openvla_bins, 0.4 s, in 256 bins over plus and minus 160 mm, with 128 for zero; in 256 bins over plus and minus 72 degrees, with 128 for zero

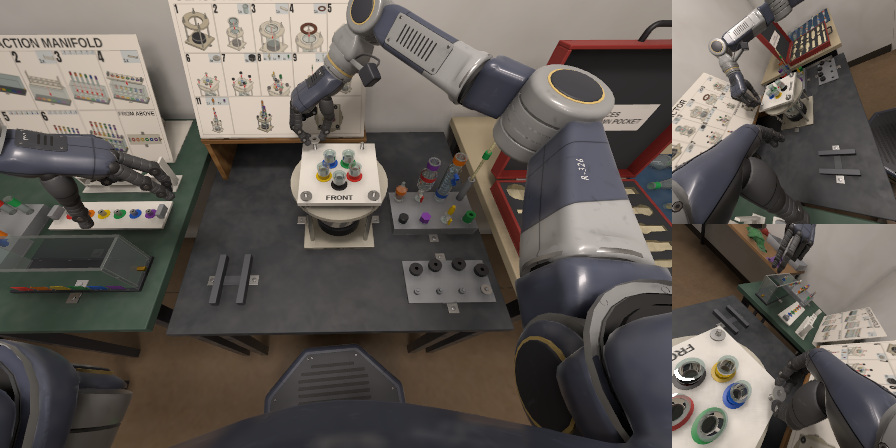R -48 -193 576, 0 54 84, -98 16 -10, 15, tips 15 30 124, 24 62 125, 6 59 125, -10 43 56, -22 42 51. L -322 -28 402, 0 53 85, -86 43 -27, 96, tips 15 11 123, 24 -105 124, 6 -105 125, -10 -40 66, -22 -39 59. Base. Camera 568, 0 -54 -84

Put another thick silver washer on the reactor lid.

128 135 139 128 128 128 1 128 128 128 128 128 128 128 128 128 128 128 128 128 128 128 128 128 128 128 128 128 255 128 128 128 128 128 128 128 128 128 128 128 128 128 128 128 128 128 128
